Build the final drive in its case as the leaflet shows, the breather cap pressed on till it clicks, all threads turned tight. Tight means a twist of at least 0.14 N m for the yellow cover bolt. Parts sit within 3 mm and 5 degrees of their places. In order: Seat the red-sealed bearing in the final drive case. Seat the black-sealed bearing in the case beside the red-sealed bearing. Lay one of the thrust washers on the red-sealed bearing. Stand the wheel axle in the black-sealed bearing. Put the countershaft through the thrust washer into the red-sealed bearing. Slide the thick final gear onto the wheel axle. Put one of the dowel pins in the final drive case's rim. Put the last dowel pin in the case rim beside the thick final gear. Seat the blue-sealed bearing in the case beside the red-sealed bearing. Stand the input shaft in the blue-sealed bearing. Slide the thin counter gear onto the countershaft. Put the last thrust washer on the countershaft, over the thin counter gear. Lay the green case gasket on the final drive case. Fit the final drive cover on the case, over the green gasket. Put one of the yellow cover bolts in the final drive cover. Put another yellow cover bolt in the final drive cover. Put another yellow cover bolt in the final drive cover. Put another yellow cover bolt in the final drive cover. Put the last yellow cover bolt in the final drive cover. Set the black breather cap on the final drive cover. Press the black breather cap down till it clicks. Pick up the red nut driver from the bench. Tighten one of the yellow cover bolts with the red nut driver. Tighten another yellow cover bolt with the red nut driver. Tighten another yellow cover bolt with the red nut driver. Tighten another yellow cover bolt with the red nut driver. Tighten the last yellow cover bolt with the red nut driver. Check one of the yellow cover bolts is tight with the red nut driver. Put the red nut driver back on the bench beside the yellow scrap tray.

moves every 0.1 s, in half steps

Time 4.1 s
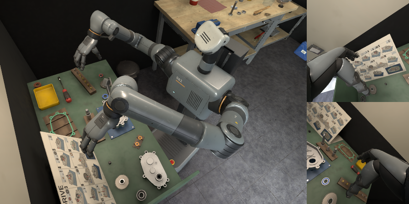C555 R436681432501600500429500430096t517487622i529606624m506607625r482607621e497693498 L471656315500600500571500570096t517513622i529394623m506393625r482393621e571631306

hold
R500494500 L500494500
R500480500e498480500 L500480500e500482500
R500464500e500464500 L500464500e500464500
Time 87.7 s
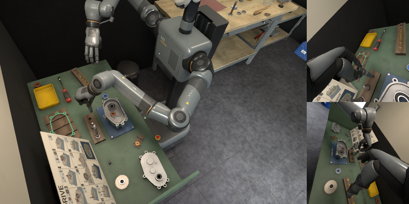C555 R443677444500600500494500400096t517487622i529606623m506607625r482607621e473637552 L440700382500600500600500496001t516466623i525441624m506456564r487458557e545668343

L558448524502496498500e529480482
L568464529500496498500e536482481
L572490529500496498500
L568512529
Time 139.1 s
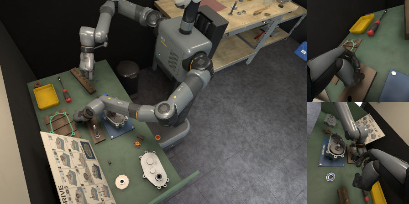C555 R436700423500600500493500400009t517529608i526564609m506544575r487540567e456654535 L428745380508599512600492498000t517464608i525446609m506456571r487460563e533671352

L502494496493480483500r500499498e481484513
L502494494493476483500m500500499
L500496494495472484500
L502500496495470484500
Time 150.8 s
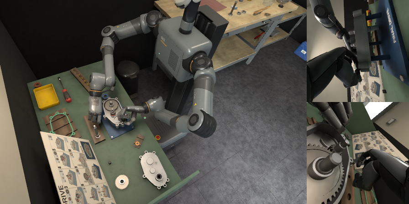C555 R446731371480593471519474405009t517529608i526564609m506544575r487540567e453685497 L483723365452536420586537465000t516464608i525446609m506456569r487458561e567660335

hold
hold
Lt501499499
Li500501500
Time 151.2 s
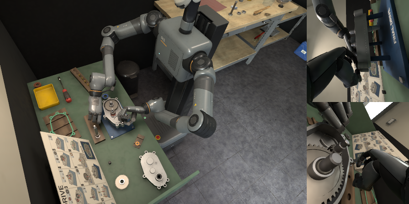C555 R446731372480593471519474405009t517529608i526564609m506544575r487540567e453685497 L483724365451536420585539465000t517464607i525446609m506456569r487458561e567661335

Lt500501500i500499500
Lt500501500i500498500
Lt500502500i500497500
Lt500503500i500497500
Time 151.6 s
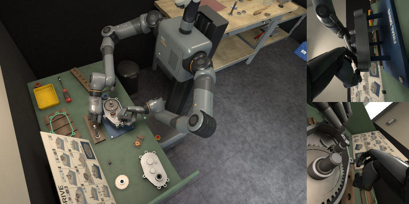C555 R446731371480593471519474405009t517529608i526564609m506544575r487540567e453685497 L483724365451535420585539465000t517465607i525445609m506456569r487458561e567661335

Lt500506500i501493500m500500501r500500501
Lm500500503r500501503
Lm500500505r500501504
Lt501500500
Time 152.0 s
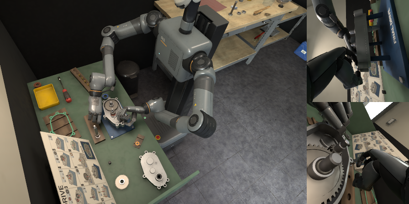C555 R446731371480593471519474405009t517529608i526564609m506544575r487540567e453685497 L483724365451535420585539465007t517471607i525438609m506456571r487459564e567661335

L500498500m500500503r500500502
L500494500
L500488500m500500501r500500501
L500484500
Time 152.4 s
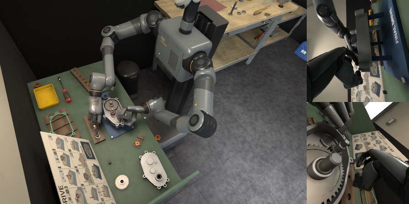C555 R446731371480593471519474405009t517529608i526564609m506544575r487540567e453685497 L483722365451535420585539465006t517470607i525438609m506456574r487459566e568660335

L500480500
L500476500
L500472500
L500468500e510478497
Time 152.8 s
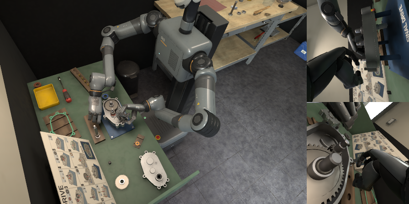C555 R446731371480593471519474405009t517529608i526564609m506544575r487540567e453685497 L483717365451536420585539465006t517470607i525438609m506456575r487459566e570657335

L500470500e510478497
L500482500e506486498
hold
hold
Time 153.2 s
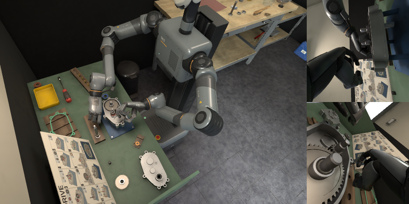C555 R446731372480593471519474405009t517529608i526564609m506544575r487540567e453685497 L483713365451536420585539465006t517470607i525438609m506456575r487459566e571654335

hold
R499500510500502500500 L502496498502500496500t500502500i500498500e500484500
R496500522500506498500 L502492496506500494500e512478497
R493498536500512496500 L501488492511502491500
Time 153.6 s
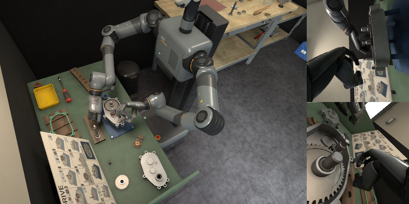C555 R445731374479594471516474405009t517529608i526564609m506544575r487540567e454685500 L483712364452538421586538466008t517471607i525436609m506456575r487459566e572652335

R492500548503518492500 L503486490515504487500
R487498565503524488500 L503478486517504483500
R484500583503528486500 L501476484522504480500
R483500595503532486500 L501476484524504478500
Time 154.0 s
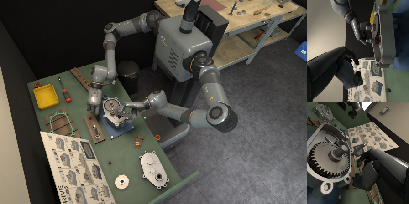C555 R443731388482596476498475403009t517529608i526564609m506544575r487540567e456688512 L483709361456554428590531468009t517472607i526436609m506456575r487459566e583644335

R483500597505534486500 L503476484526506476500
R483500593505534486500 L503478484526506476500
R483500589505534486500 L501478480526504476500
R483502589505532486500 L502472474526504476500
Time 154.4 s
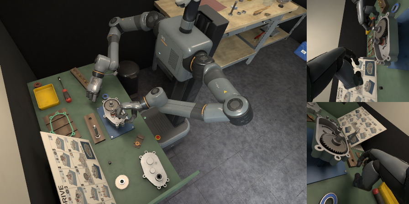C555 R439731409487598483471480407009t517529608i526564609m506544575r487540567e461687529 L484705358465574442593520470009t517472607i526436609m506456575r487459566e595636339

R481502593505530488500 L505468466526506478500
R481506595507530490500e525464568 L507476460526506478500
R483512593507530490500 L507488458528506480500
R484518585507530490500 L505496462528508480500
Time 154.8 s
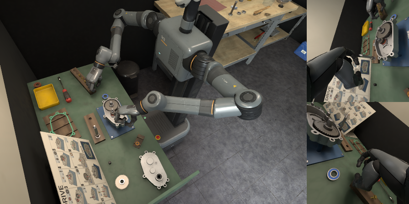C555 R435732429492599489449486415009t517529608i526564609m506544575r487540567e467681544 L486701351476589460594511468009t517472607i526436609m506456575r487459566e603632343

R484524579509532491500 L503498466528508480500
R484526575509532491500 L504500470526506480500e484474503
R486526575509530493500 L504500472526506480500e478474500
R487524569506526494500 L504498472525506482500e472484496
